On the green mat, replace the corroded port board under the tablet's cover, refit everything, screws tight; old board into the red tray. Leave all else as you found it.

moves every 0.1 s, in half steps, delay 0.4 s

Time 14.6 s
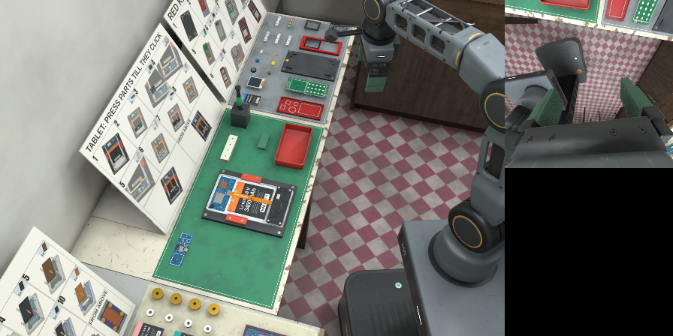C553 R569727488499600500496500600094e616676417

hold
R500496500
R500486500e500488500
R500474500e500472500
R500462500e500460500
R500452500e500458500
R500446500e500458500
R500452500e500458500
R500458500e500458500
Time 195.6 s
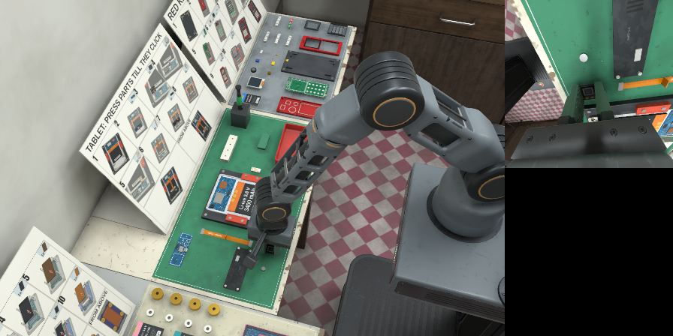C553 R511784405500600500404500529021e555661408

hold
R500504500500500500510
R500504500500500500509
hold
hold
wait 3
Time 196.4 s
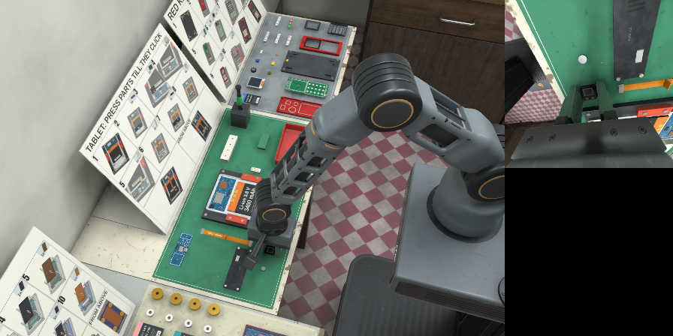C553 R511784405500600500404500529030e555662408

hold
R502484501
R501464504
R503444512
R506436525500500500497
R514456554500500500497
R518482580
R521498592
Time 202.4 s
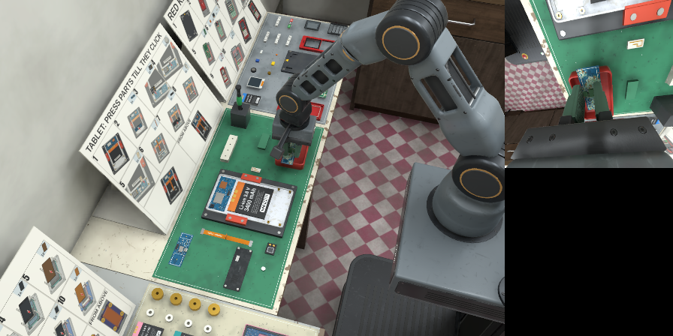C553 R526772472500600500404500526018e570656443

R500500502
hold
hold
hold
R500520500
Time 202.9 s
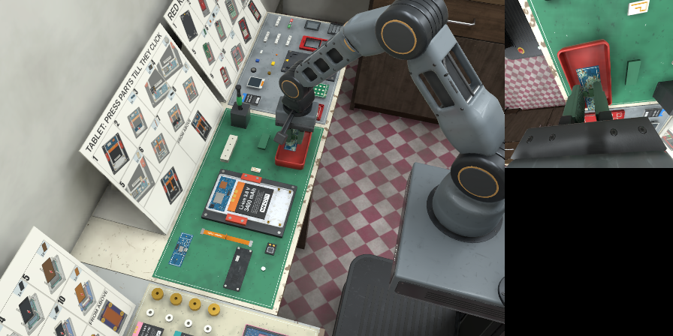C553 R528772479500600499403500526018e571657446

R500538500
R500546500
R500542500
R500530500
R500518500500498500500
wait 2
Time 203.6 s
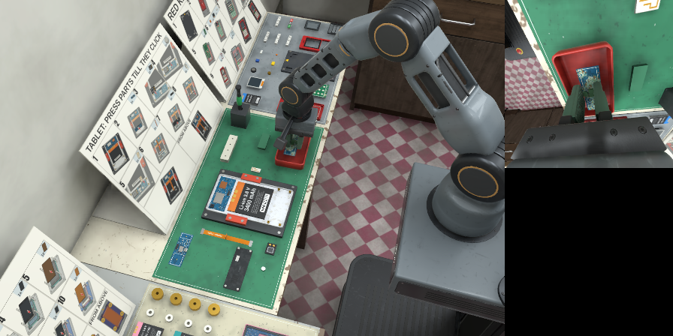C553 R528780478500600499403500526018e567662449

hold
hold
hold
R500502500500500500510
R500502500500500500507
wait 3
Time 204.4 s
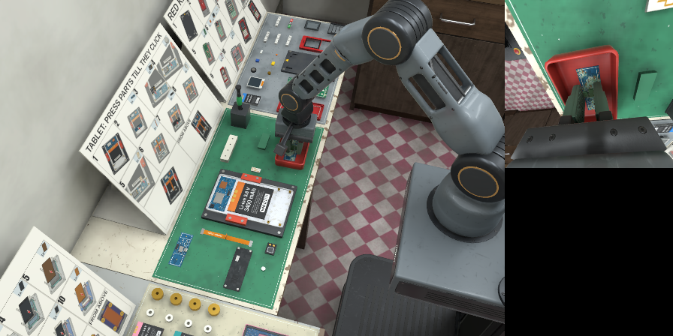C553 R528783478500600499403500525018e566663449

hold
hold
hold
hold
R500484500
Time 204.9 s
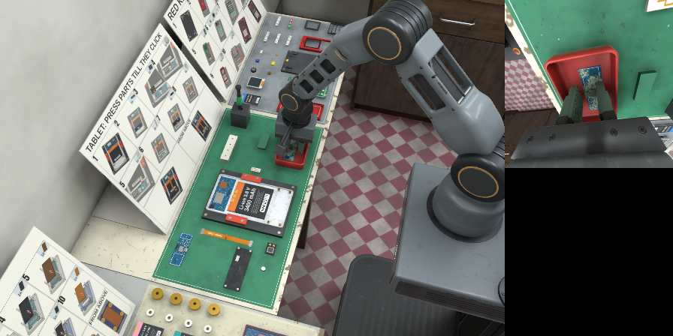C553 R528783479500600500403500525025e566663449

R497464497500500500503
R485448483
R470446464
R448466443
R436488428500502500500
R430500421
R430500421
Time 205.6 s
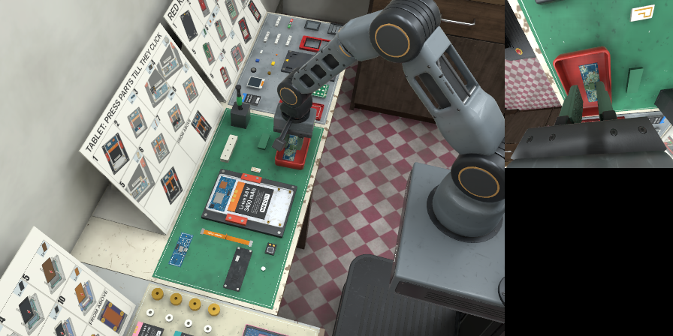C553 R524774475500600500403500525028e569658444

R431500423500502500500
R431500423
R430500421
R430500421
R430500421
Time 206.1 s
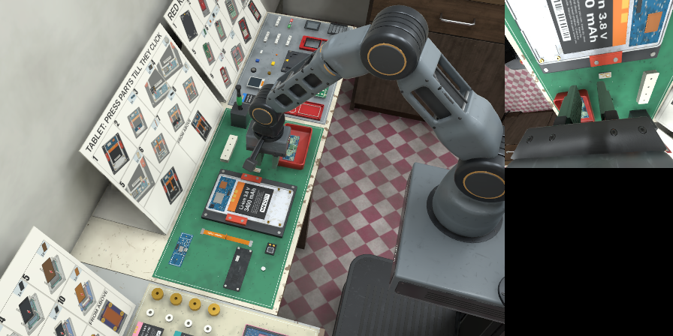C553 R506772455500600500404500527028e560660434

R430500421498502500500
R430500421
R428500421
R428500421500502502500
R431500423
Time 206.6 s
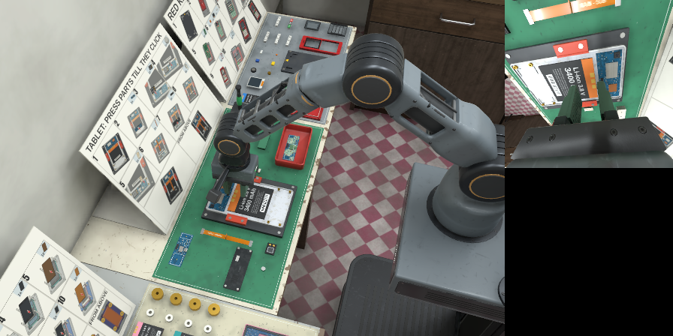C553 R487772434500600500404501527028e551668423

R433502424
R436502428
R450508443
R468514463500502500500
R483516482
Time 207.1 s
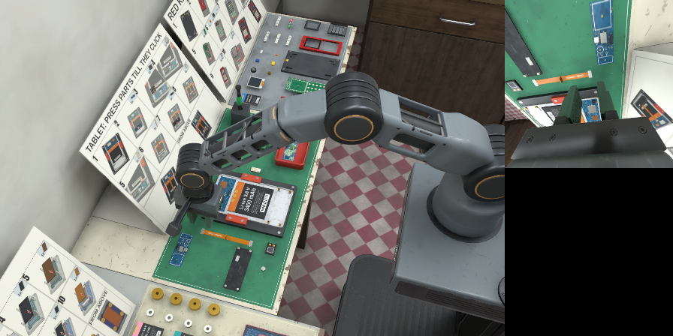C553 R469772414500600500404500529028e543681413

R492512494
R498506499
hold
hold
hold
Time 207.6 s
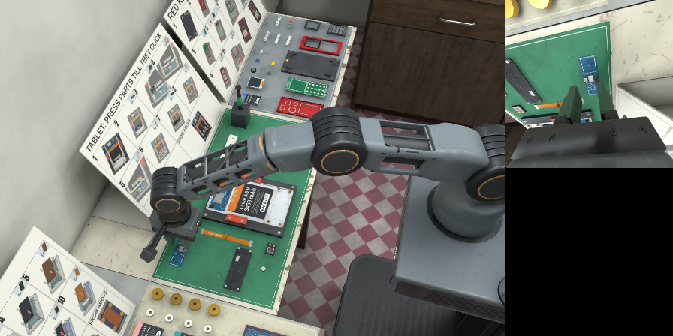C553 R460775405501600500404501529028e538693409

hold
R500516502
R502530500
R502538500500498500500
R502532500
R500524500
R500514500
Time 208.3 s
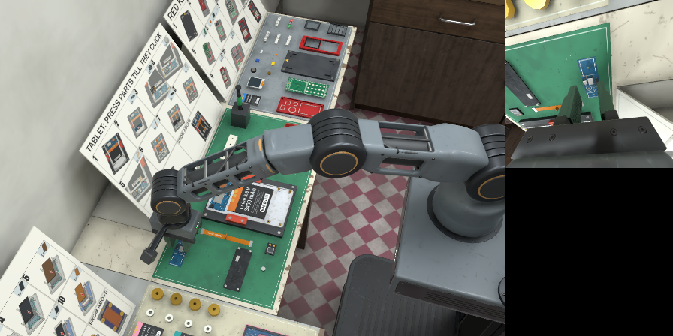C553 R460778405500600500404500529028e538694409

R500506500
hold
R500500500500500500492
hold
hold
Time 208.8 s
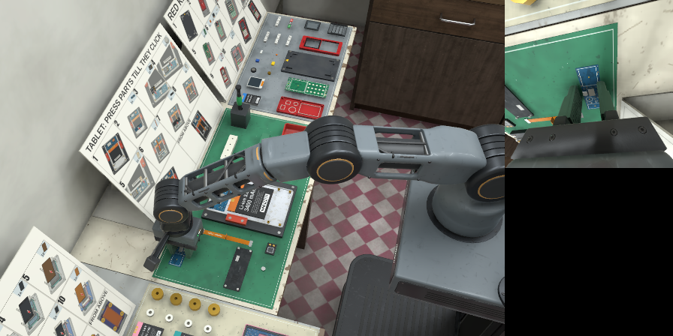C553 R461784405500600500404500528028e537698409

hold
hold
R500500500500500500492
hold
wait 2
R500500500500500500492
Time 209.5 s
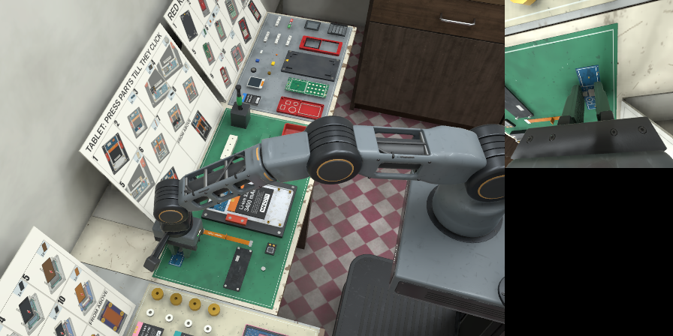C553 R461784405500600500404500528018e537698409

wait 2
R500484500
R502468501
R515448509
R531440517
R559456528
R582482539
R594498546
